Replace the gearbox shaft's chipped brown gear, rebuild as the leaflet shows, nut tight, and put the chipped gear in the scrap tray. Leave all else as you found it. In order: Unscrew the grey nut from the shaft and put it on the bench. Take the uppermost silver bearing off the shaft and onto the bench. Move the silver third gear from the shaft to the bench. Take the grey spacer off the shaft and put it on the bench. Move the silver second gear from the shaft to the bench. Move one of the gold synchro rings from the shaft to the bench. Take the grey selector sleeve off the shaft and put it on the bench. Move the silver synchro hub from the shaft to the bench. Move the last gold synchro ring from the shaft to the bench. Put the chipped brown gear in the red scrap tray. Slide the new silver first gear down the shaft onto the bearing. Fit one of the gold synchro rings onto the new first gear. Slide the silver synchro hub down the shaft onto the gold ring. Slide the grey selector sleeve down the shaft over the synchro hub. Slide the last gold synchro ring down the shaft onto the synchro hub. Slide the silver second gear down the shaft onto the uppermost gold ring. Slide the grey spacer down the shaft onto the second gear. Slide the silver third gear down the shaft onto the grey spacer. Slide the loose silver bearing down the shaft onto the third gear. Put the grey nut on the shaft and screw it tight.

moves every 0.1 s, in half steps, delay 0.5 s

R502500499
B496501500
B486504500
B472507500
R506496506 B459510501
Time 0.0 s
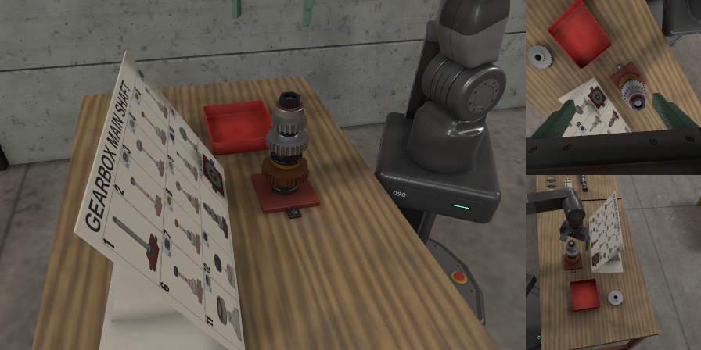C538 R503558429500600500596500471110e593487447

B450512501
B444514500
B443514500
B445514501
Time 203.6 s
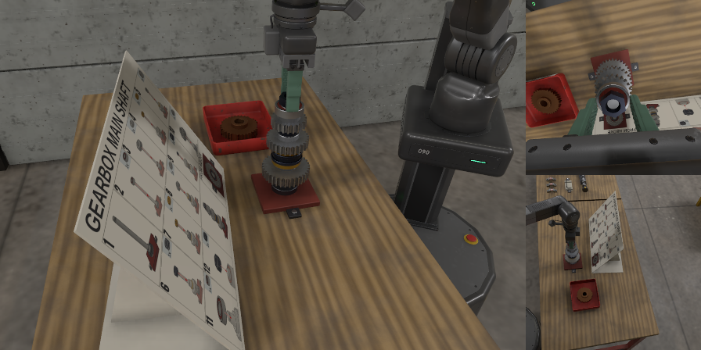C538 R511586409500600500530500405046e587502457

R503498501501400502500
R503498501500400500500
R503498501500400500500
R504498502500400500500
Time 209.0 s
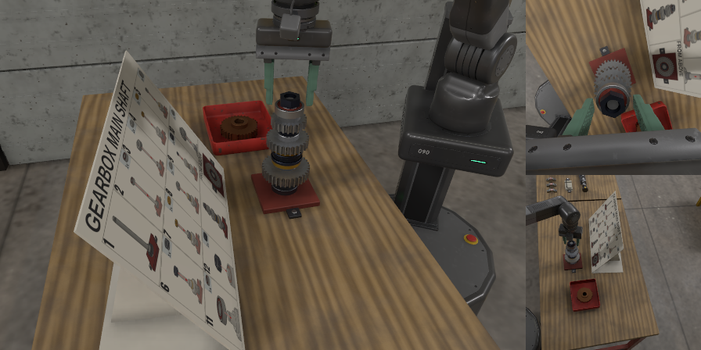C538 R511586410500600500400500504070e587502457

R503424501
R504442502
R504466502
R503484501
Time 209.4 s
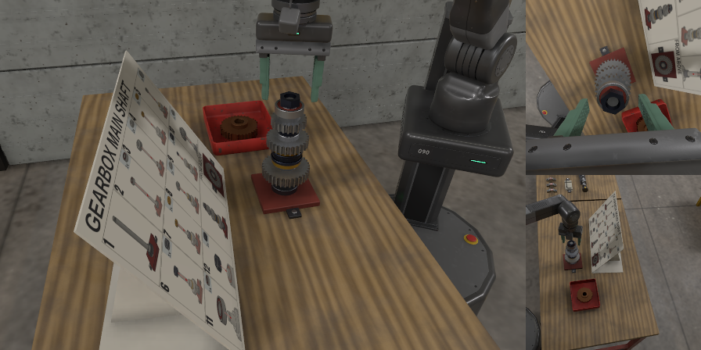C538 R511581410500600500400500505070e588501458

hold
hold
hold
hold
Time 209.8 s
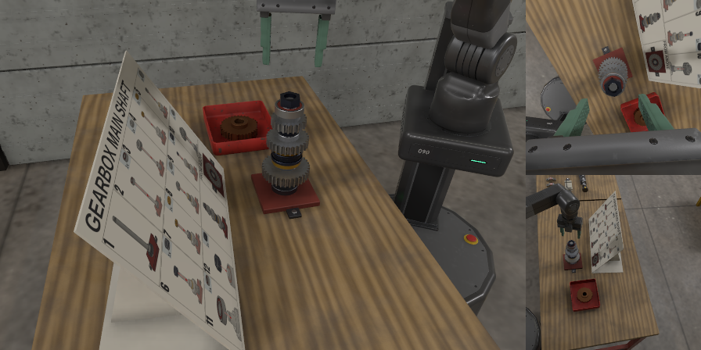C538 R511567410500600500400500505070e590500459

hold
hold
hold
hold
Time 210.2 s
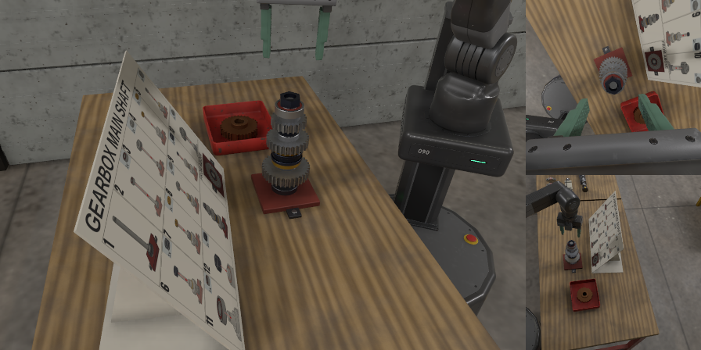C538 R511566409500600500400500505070e590500459

hold
hold
hold
hold
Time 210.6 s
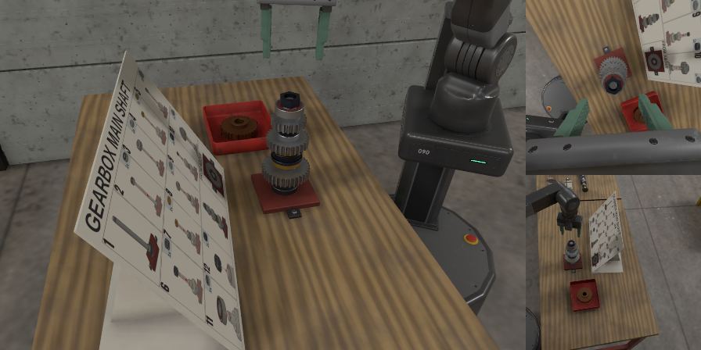C538 R511566409500600500400500505070e590500459

hold
hold
hold
hold
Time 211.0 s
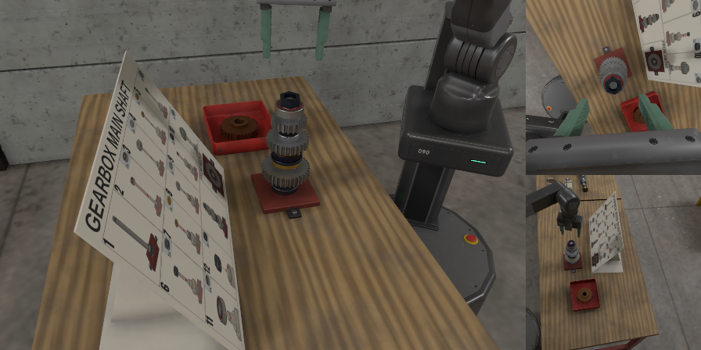C538 R511566409500600500400500505070e590500459

done
